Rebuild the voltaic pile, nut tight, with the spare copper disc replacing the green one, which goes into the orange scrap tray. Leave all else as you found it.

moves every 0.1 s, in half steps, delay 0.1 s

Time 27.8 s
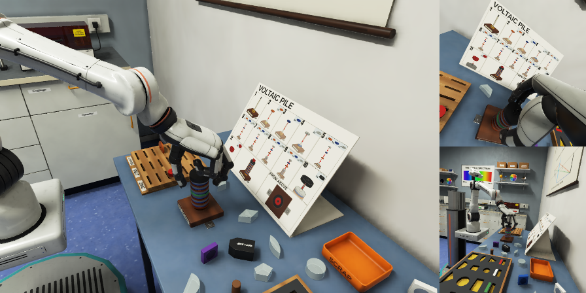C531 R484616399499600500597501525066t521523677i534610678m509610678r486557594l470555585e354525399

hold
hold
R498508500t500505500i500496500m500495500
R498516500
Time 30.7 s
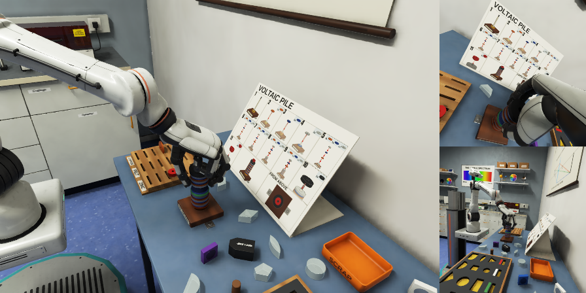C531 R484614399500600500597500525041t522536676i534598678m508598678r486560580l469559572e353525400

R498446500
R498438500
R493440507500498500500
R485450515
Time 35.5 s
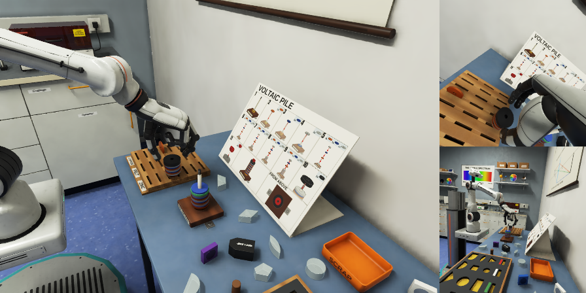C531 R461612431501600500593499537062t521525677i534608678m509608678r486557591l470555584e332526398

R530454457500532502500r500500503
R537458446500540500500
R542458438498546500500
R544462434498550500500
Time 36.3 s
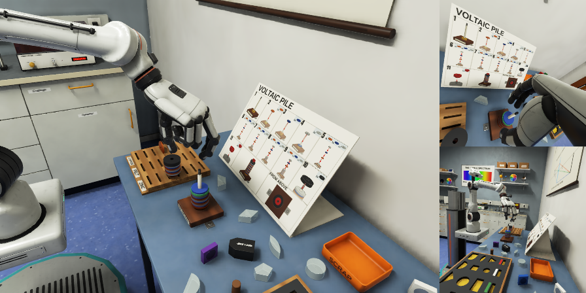C531 R479597406500600501595500470062t521525677i534608678m509608678r486557594l470555584e343525400

R532518453496536500500
R519538472496520500500
R507552491498506498500
R500560500
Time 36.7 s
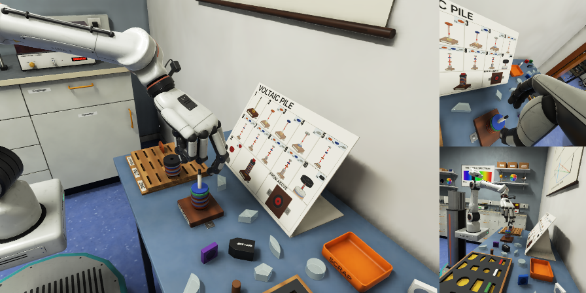C531 R484604399500600500589500454062t521525677i534608678m509608678r486557594l470555584e350525401

R498558500
R498550500498500500500
R498540500
R500522500
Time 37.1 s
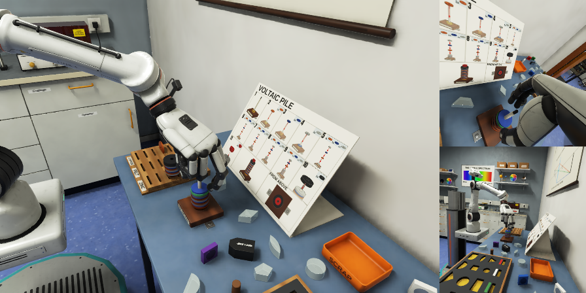C531 R484615399500600500589500454062t521525677i534608678m509608678r486557594l470555584e352525401

hold
hold
hold
hold
R498508500t500505500i500495500m500495500
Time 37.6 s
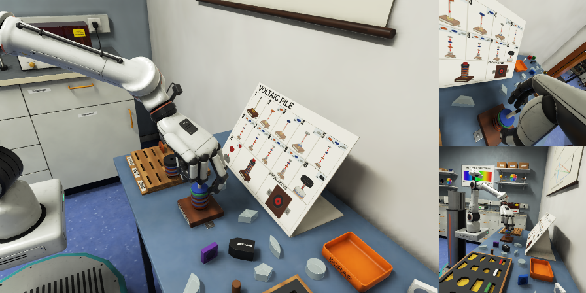C531 R484616399500600500589500454062t521525677i534608678m509608678r486557594l470555584e353525401

R498516500
R498516500t500505500i500495500m500495500
R498510500t500504500i500496500m500495500
Rt500504500i500496500m500495500
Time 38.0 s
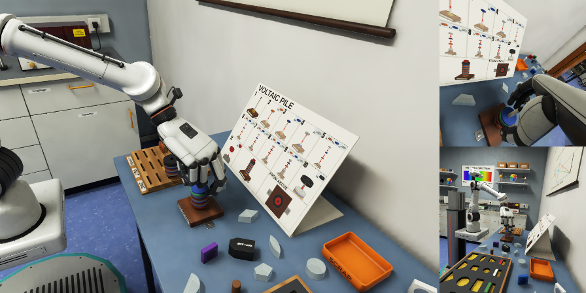C531 R484620399500600499589500454050t521531677i534602678m509602678r486557594l470555584e353525401

Rt500504500i500496500m500495500
Rt500504500i500496500m500495500
Rt500505500i500496500m500501500
Rt500505500i500496500
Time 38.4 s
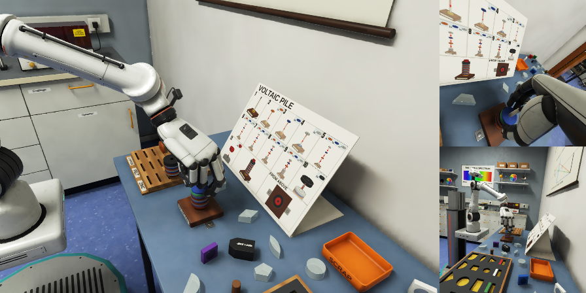C531 R484620399500600499589500454041t521535677i534597678m509598678r486557594l470555584e353525401

Rt500500499i499500500m500499500
Rt500503499i499498499m500496499r500500499
Rt500506499i499497499m500495499r500500496l501501497
Rt501507499l501501496
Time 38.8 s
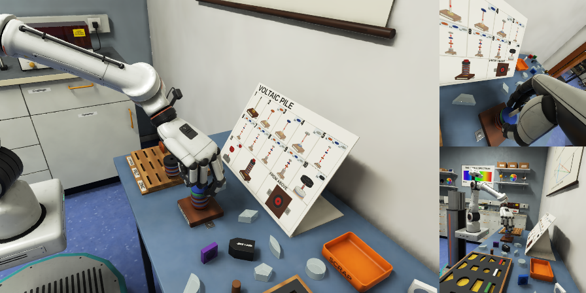C531 R484620399500600499589500454039t521537676i534597678m509598678r486557592l470556583e353525401

R498496500t501508499i500496500m500496499r500500496
R498478500t501508498i500495499m499495498r500500496l501501496
R500456500r500500496
R500434500t500509498i499494499m500494499r500501496l500501497
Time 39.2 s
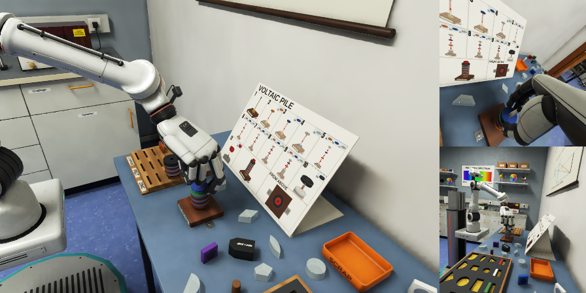C531 R484615399500600500589500454038t522538676i534596678m508597677r486557587l470557578e352525401

R498422498r500501496l500501497
R495432488t501511498m500494499r499501496l500501497
R492448475r499501496l500501497
R486476453l500501497
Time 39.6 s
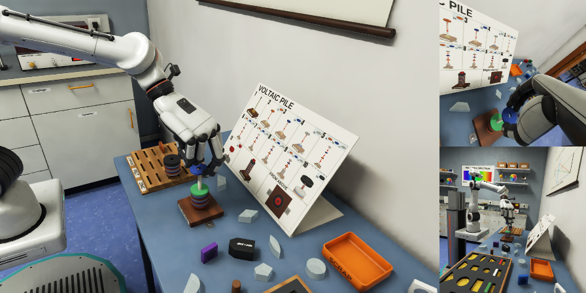C531 R483601397500600499589499454037t522538676i534596678m509596678r486558582l469559574e348525401

R482496439r500502498
R483522447
R488542463
R492566479r499502499
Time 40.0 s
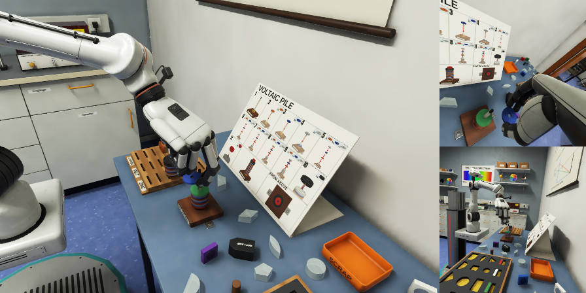C531 R480605386500600500589500454037t522538676i534596678m509596678r486560580l469559572e346525401

R497578492
R498586500
R498582502
R498568502
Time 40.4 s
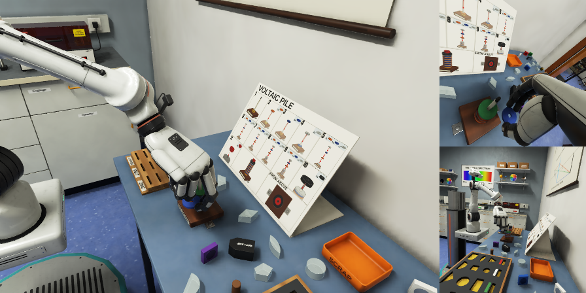C531 R479623385499600500589500454037t522538676i534596678m509596678r485561579l469559572e350525400

R500554502
R500542500
R498536500
R498518500
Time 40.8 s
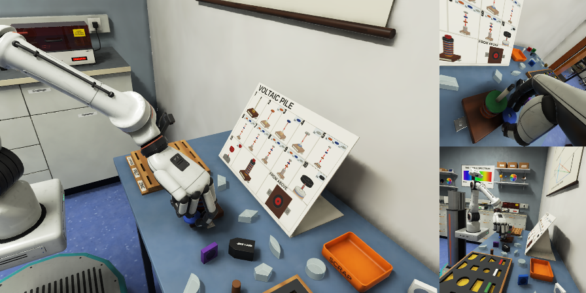C531 R479633385500600500589500454037t522538676i534596678m509596678r485561579l469559572e354525400

R498506500
hold
hold
R500500500t500505499i499497499m500497499
Rt499500500i500499500m500499500
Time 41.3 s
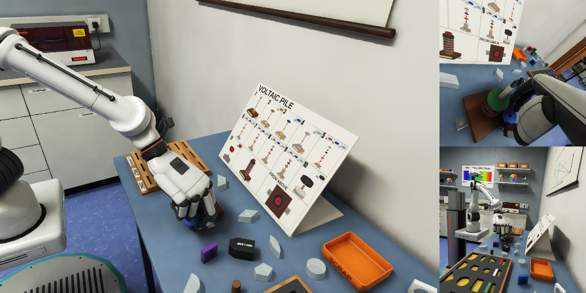C531 R479634385500600500589500454037t522538676i534596678m509596678r485561579l469559572e354525400

Rt500499500i500501500m500501500
R498500500t500499500i500502500m500502500
Rt500499500i500503500m500503500
R498496500t500498500i500503500m500503500
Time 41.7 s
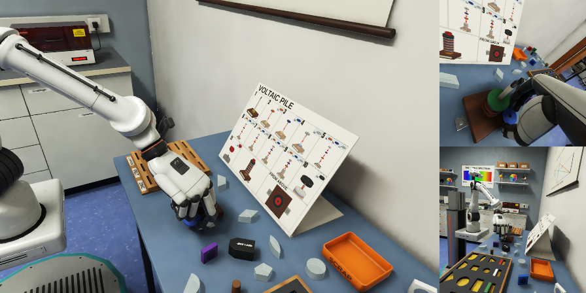C531 R479635385500600500589500454041t521535677i534597678m509598678r485561579l469559572e355525400

R500480500t500492500i500508500m500508500r500498505l501498505
R500458500t500489500i500510500m500509500l500498505
R500436500r500497509l501498508
R498418500r500499506l501499506
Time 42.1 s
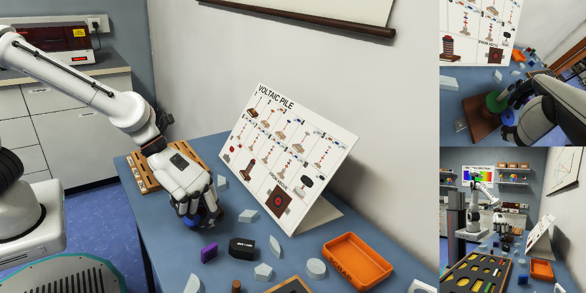C531 R479629385500600500589500454059t521527677i534607678m509607678r486559584l469557577e351525400

R498410498r500501505l500500504
R500408500r500500503l500500502
R500414502r500499504l500500502
R501426508500502502500r500499502
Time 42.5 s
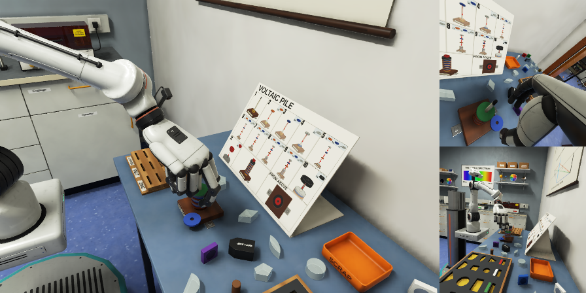C531 R480609385501600500589499454063t521524677i534609678m509609678r486558591l469556582e346525401

R508444525500506502500r500499502l501499501
R514466545500508502500l501499501
R517488557500510500500
R517506557500512500500
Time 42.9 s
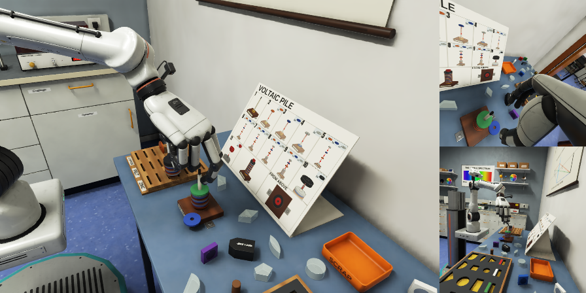C531 R482599392500600500586500449064t521524677i534609678m509609678r486557594l470555584e348525401

R512528539
R506550520500502500500
R501564506
R498568502502500500500
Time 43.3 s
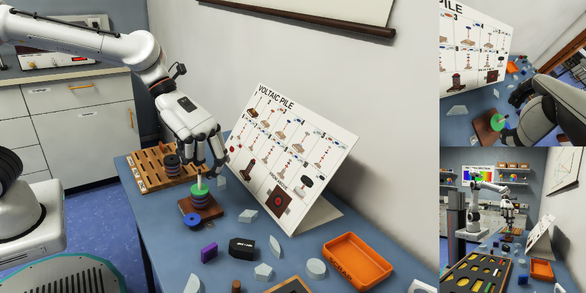C531 R484606399500600499584499445064t521524677i534609678m509609678r486557594l470555584e352525401

R498556500
R500540498
R498522498
hold
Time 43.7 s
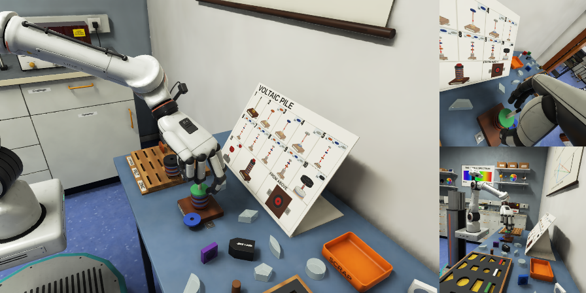C531 R484618399500600500584500445064t521524677i534609678m509609678r486557594l470555584e355525402

R498498500
hold
R500500500t500503500i500496500m500496500
R500508500t500505500i500494500m500494500
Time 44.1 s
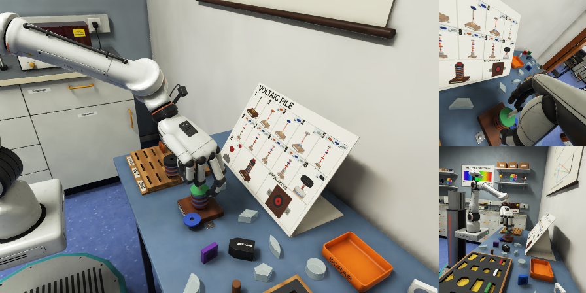C531 R484618399500600500584500445062t521524677i534608678m509608678r486557594l470555584e354525402

R500516500t500505500i500494500m500494500
R500516498t500505500i500494500m500494500
R498510498t500504500i500494500m500494500
Rt500504500i500494500m500494500
